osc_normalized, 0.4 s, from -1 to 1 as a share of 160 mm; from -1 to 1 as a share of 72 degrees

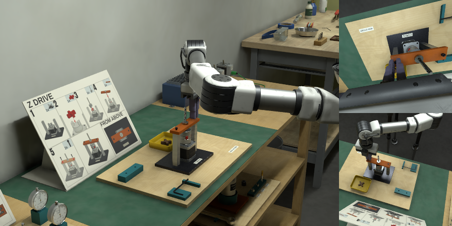R 764 -92 162, 0 -1 -100, -5 100 -1, 7. Base. Camera 24 1317 761, 48 -81 -35, -86 -51 0

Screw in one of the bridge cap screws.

[-0.001, 0.002, -0.001, 0.001, -0.005, -0.363, 0.60, 0.000, 0.000, 0.000]
